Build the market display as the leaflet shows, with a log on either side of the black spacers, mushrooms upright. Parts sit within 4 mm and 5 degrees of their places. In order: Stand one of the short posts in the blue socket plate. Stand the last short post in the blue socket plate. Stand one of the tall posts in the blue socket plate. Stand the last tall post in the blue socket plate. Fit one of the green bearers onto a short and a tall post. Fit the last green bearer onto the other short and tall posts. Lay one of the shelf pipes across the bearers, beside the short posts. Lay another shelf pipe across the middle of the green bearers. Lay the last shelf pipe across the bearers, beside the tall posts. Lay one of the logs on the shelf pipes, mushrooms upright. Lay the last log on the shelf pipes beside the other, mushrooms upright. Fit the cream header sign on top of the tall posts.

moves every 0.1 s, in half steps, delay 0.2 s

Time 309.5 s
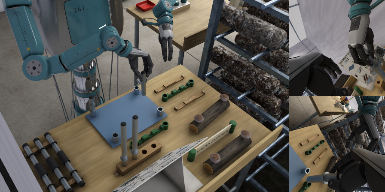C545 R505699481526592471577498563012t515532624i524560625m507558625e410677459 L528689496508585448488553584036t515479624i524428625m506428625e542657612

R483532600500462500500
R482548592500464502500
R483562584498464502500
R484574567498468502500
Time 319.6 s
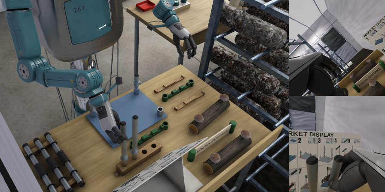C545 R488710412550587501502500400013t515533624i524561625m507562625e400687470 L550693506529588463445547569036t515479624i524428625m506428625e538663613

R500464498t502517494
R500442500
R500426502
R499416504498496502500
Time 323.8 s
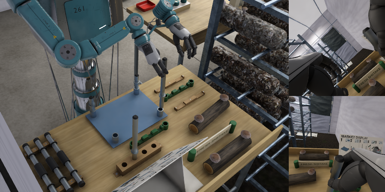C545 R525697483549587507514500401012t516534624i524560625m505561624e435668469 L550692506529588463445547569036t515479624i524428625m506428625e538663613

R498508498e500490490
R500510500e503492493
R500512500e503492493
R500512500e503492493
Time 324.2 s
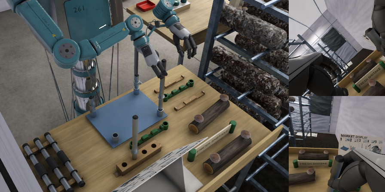C545 R525698483549587507514500401012t516534624i524560625m505561624e435666467 L550693506529588463445547569036t515479624i524428625m506428625e538662613

R500514500e503492495
R505518503498500502500e512488500
R509520507497500505500e518490509
R509524507e512500512
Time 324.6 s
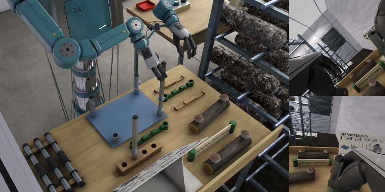C545 R525701483549587507514500401012t516534624i524560625m505561624e436665466 L550693506529588463445547569036t515479624i524428625m506428625e538663613

R503528504e502506510
R498524500
R498518500
R500510500
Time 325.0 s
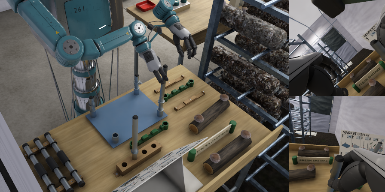C545 R526707484547588506514499401012t516534624i524560625m505561624e438664467 L551693506529588463445547569036t515479624i524428625m506428625e538663613

hold
R500500500
hold
Rt502513496i499493498m500493497
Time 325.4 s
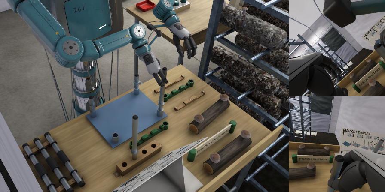C545 R526709484548588506514499401012t516534624i524560625m505561624e437665468 L550693506529588463445547569036t515479624i524428625m506428625e538662613

Rt501504499i500498499m500498499
Rt500499500i500501500m500501500
Rt500499500
Rt500498500i499502500m500502500
Rt500498500i500502500m500503500
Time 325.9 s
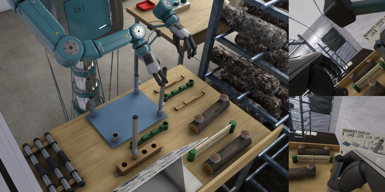C545 R526709484548588506514499401015t516532624i525562625m505562625e437665468 L550693506529588463445547569036t515479624i524428625m506428625e538662613

Rt500494500i500507500m500506500
Rt499489500i500511500m500511501
Rt499489500i500511500
Rm501506500
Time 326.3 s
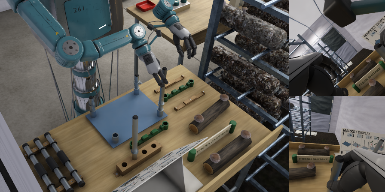C545 R526709484548588506514499401024t516528624i524567625m506567625e437665468 L550693506529588463445547569036t515479624i524428625m506428625e538662613

Rm501502500
hold
R498498500i499500500
R490482500
R481462497
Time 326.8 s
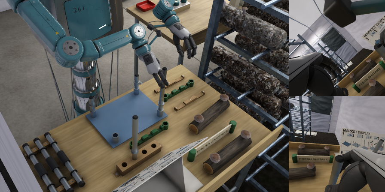C545 R526709484548588506514499401042t515518624i524576625m506575625e437665468 L550693506529588463445547569036t515479624i524428625m506428625e538662613

R469446493
R459438486500504502500
R448444468503510506500e480482461
R441458444504518510500e471482456
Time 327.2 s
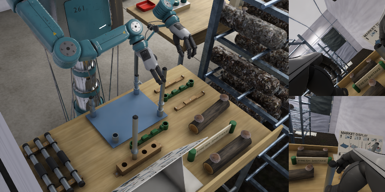C545 R522702483548588506514499401042t515518624i523575625m507575625e435664464 L550693506529588463445547569036t515479624i524428625m506428625e538662613

R435470423506524511500e463488457
R438478413506530511500e460490462
R443482408507530509500e458490464
R449484405507530505500e456490464
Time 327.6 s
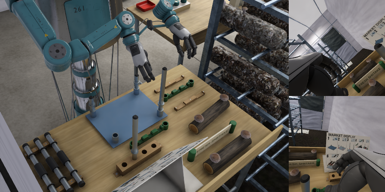C545 R510692472544590503503502400042t515518624i523575625m507575625e429661456 L550693506529588463445547569036t515479624i524428625m506428625e538663613

R452490400504524501500e448492464
R454496398500518498500e440492463
R456504398495512495500e432492466
R460510399493506491500e427494471
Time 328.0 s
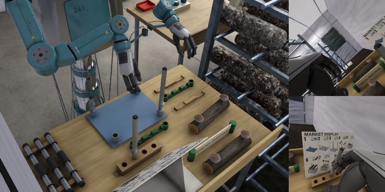C545 R497689449541591498481507402042t515518624i523575625m507575625e416659446 L550693506529588463445547569036t515479624i524428625m506428625e538663613

R464516402490502489500e428496477
R472520411488502488500e439498483
R488526439491500491500
R505528469
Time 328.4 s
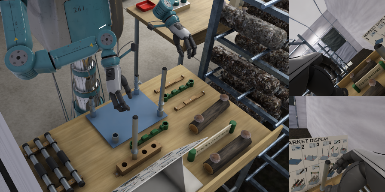C545 R490691430545589492477504403042t515518624i523575625m507575625e404658441 L550692506529588463445547569036t515479624i524428625m506428625e538662613

R508520489498500498500
hold
hold
hold
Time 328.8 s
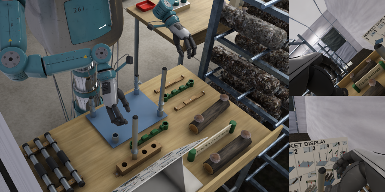C545 R490696421549587489477500403042t515518624i523575625m507575625e400659441 L550693506529588463445547569036t515479624i524428625m506428625e538663613

R512520498
R525542494
R531556493
R531554493
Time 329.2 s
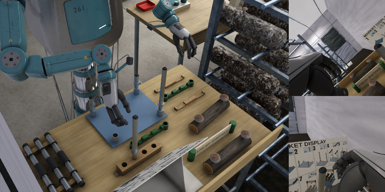C545 R490697421549586488477500403042t515518624i523575625m507575625e400659442 L550692506529588463445547569036t515479624i524428625m506428625e538662613

R524544496
R516528498
R508514497
hold
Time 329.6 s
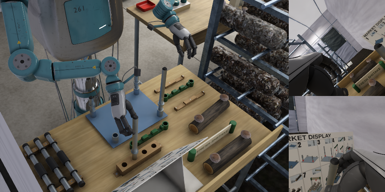C545 R497709419549587488477500403042t515518624i523575625m507575625e407664446 L550693506529588463445547569036t515479624i524428625m506428625e538663613

hold
hold
Rt500506500i500494500m500494500
Rt500511500i500489500m500489500
Rt500512500i500488500m500488500
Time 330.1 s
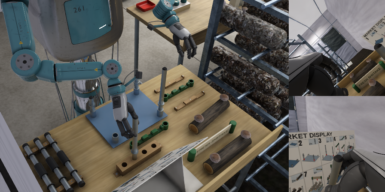C545 R498710419549586488477500403042t515518624i523575625m507575625e407664446 L550693506529588463445547569036t515479624i524428625m506428625e538663613

Rt500511500i500488500m500488500
Rt500506500i500494500m500495500
Rt500499500
Rt500506498i499497499m500497498
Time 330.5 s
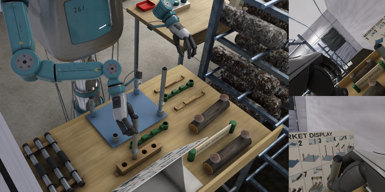C545 R498710419549586488477500403016t515531625i524561626m507561626e407664446 L550693506529588463445547569036t515479624i524428625m506428625e538663613

Rt501515495i499493497m499493496
Rt502521492i499491496m499491495
Rt502519493m499492496
R500490502t502519494i498490497m500490497
R500472502t502515495i498491497m500491497e500484490
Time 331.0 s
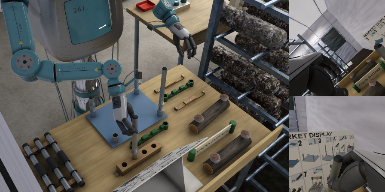C545 R497710419549586488477500403013t515533624i524560625m506560625e407664446 L550693506529588463445547569036t515479624i524428625m506428625e538663613

R502448500t502513496i499493498m500493497e500474484
R500430500t502514496i499493498m500493497e501472482
R499416506500498500500t502516495i498492498m500492497e499470482
R496408515500496500500t502519494i498491497m499491497e499468482
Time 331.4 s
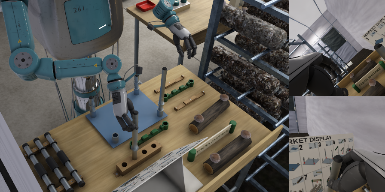C545 R498701419549586488476500403013t515532624i524560625m506560625e407660443 L550693506529588463445547569036t515479624i524428625m506428625e538663613

R483420535500494500500t502519493i498490496m499490496e487476484
R457450561500490500500e470492487
R438482581500490500500e454508493
R428506586500490502500e449518500
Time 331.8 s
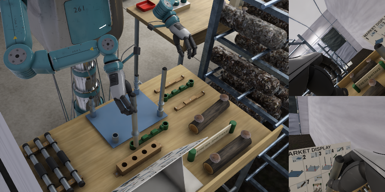C545 R493685427550586490481500402012t515532624i524559625m506560625e404655440 L550693506529588463445547569036t515479624i524428625m506428625e538663613

R433526577502490502500e450522506
R441542560e453526509
R458548539500496500500e463524510
R479544520e477518510
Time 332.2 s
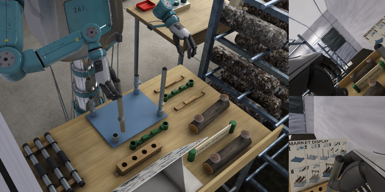C545 R481688441550586493487500401012t515532624i524559625m506560625e396658440 L550692506529588463445547569036t515479624i524428625m506428625e538662613

R495530507
hold
R500502500
hold
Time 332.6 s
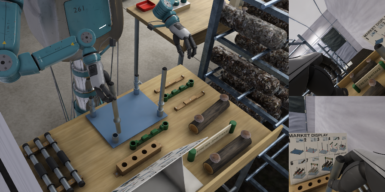C545 R477696445550586494488500401012t515533624i524559625m506560625e391662442 L550692506529588463445547569036t515479624i524428625m506428625e538662613

hold
Rt503519494
hold
hold
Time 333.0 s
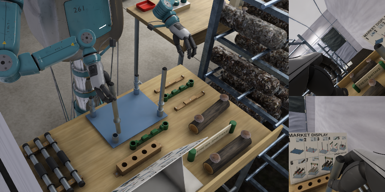C545 R477696445550586494488500401012t515532624i524559625m506560625e391662442 L550693506529588463445547569036t515479624i524428625m506428625e538663613

Rt502519493
hold
Rt501519493
hold
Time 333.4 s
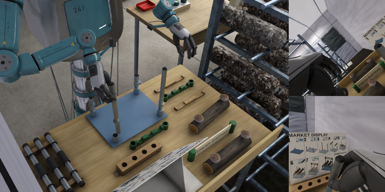C545 R477696445550586494488500401012t516532624i524559625m506560625e390662442 L550693506529588463445547569036t515479624i524428625m506428625e538663613

hold
hold
R494502499
R490502498
R488502498
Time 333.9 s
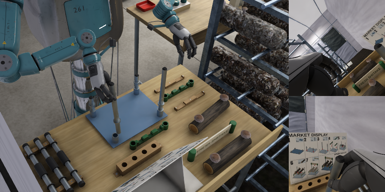C545 R477696445550586494488500401012t516532624i524559625m506560625e391662442 L550693506529588463445547569036t515479624i524428625m506428625e538663613

R490502498
R489504496
R489504496
R494504499
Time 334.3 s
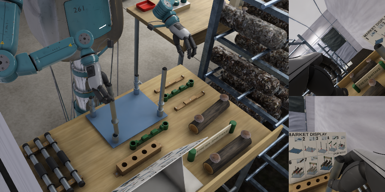C545 R475697444550586494488500401012t516532624i524559625m506560625e388662442 L550693506529588463445547569036t515479624i524428625m506428625e538663613

R498506500
R500510500
R500514500
R498514500
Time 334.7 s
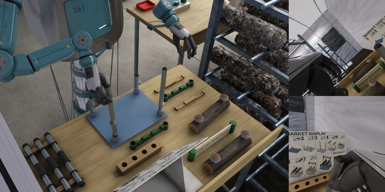C545 R473698444550586494488500401012t516532624i524559625m506560625e386663443 L550693506529588463445547569036t515479624i524428625m506428625e538663613

R502514502
R515516504497500509500
R525520506496500513500
R521524505498500510500
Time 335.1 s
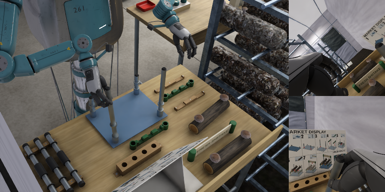C545 R473701444550586494488500401012t516532624i524559625m506560625e386664443 L550693506529588463445547569036t515479624i524428625m506428625e538663613

R509526503e513506504
R500524502e500504502
R498518500e498504502
R500510500
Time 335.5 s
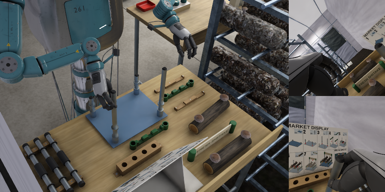C545 R477707445544590492488497401012t516532624i524559625m506560625e392666445 L551693506529588463445547569036t515479624i524428625m506428625e538663613

hold
hold
hold
hold
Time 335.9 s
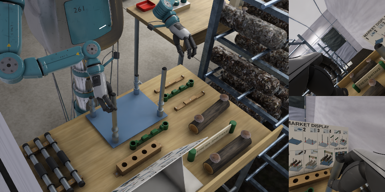C545 R477709445544590492488497401012t516532624i524559625m506560625e392666445 L550693506529588463445547569036t515479624i524428625m506428625e538663613

hold
R500500500t501510497i499495498m500495498 L493518505506494499500t500501500i500499500m501499500
Rt500501500i500499500m500499500 L483542509512490500500
Rt500499500i500501500m500501500 L478570514518492499500
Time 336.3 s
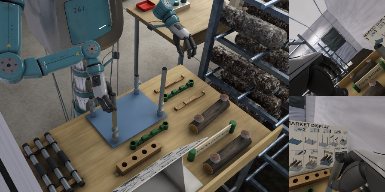C545 R477709445544590492488497401012t516532624i524559625m506560625e392666445 L550693506530588464445547569036t515479624i524428625m506428625e538663613

Rt500499500i500502500m500502500 L476590516522496497500
Rt500499500i500502500m500502500 L476602518522500499500e473532494
Rt500498500i500503500m500503500 L479600520520504499500e479522497
Rt500492500i500508500m500510500e491524518 L488562514512504500500
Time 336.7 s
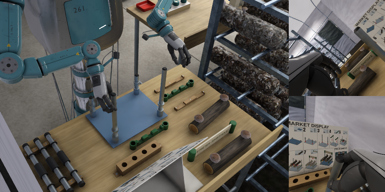C545 R477709445544590492488497401017t516530624i524562625m506562626e392666445 L546709509532592477442538572038t515480624i524427625m507427625e533670610

Rt500492500i500509500m500510500e484548537 L495522505
Re483556549
Re486556555
R500500500e489554558
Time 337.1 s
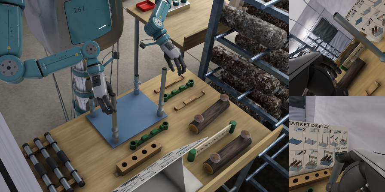C545 R477709445544590493488497401033t515523624i524570625m506571626e390671449 L544720512532593484443533576038t515480624i524427625m507427625e530673610

Re494552564
Re498550567
Re501546573
Re506542576
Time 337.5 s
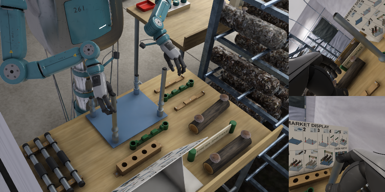C545 R477709445544590493488498401036t515522624i524572625m506573626e388685464 L544720512532593484443532576038t515480624i524427625m507427625e530673610

R500498500e510536575 L500506502
R492486501e505522548 L494540513510496502500
R484466502 L486578525519490503500
R474448504498500498500 L482596529523492503500
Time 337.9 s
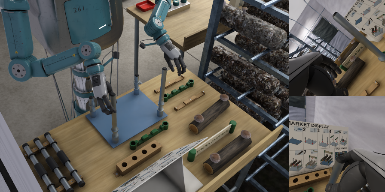C545 R477709445544590493488498401036t515522624i524572625m506573626e389691476 L544721512531594484443532576038t515480624i524427625m507427625e530673610

R471436507494502499500 L484594529521496503500
R471432511482508499500 L493574521514498502500
R479434511465512497500e507502507 L502552512506500501500
R485440508455516499500e512510526 L505528503
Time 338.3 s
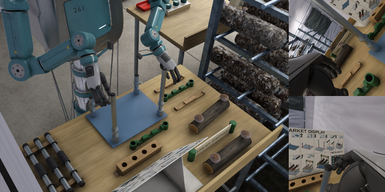C545 R470695446544589486486491401036t515522624i524572625m506573626e389692477 L540742519530595501439518577038t515480624i524427625m507427625e523680607

R490444504449518500500e519514542 L502510502
R493440495448518506500e525510532
R494432485447516512500e529500502
R495422468450514520500e532486469
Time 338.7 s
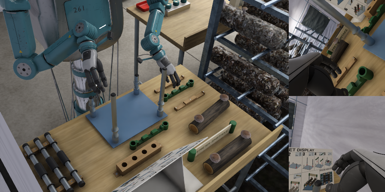C545 R468684446542579456476463410036t515522624i524572625m506573626e391694482 L541746520529596502439518577038t515480624i524427625m507427625e522681607

R493416457458512527500e532478448
R492412451464508530500e527476453
R492410451470502531500e521482464
R489408455474496530500e512484472
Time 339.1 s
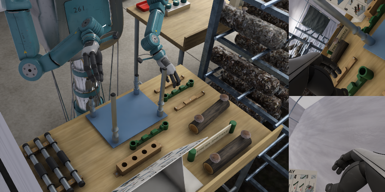C545 R466666438524565428477432431036t515522624i524572625m506573626e398691478 L541745520529596502439518577038t515480624i524427625m507427625e522681607

R484408460476492528500e504486471
R480406461479482523500
R480406461487468518500
R488410449494456515500
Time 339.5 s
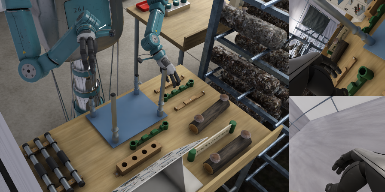C545 R462644427515554417499416446036t515522624i524572625m506573626e400686468 L541745520529596501439518577038t515480624i524427625m507427625e522681607

R498418436500450512500e445440418
R505426428504450510500
R507436430505452505500
R505452444504462501500
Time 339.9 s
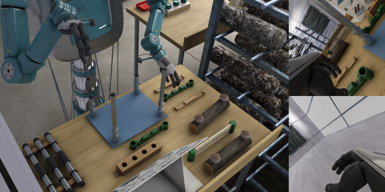C545 R462628416534554423522416450036t515522624i524572625m506573626e393678456 L541745520529596501439518577038t515480624i524427625m507427625e522681607

R502468461504474501500
R503484477502486500500
hold
hold
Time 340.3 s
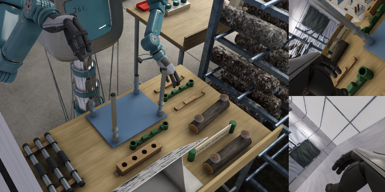C545 R463618406551557435536418455036t515522624i524572625m506573626e383666445 L541745520529596502439518577038t515480624i524427625m507427625e522681607

hold
hold
L506524499
L514548500e496508486
L518560501
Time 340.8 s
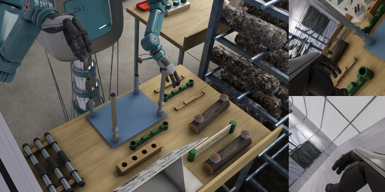C545 R463618406551557436535418455036t515522624i524572625m506573626e382667445 L541745520529596502439518577038t515480624i524427625m507427625e522681607

L518558501
L514548502
L510532502
L504516501
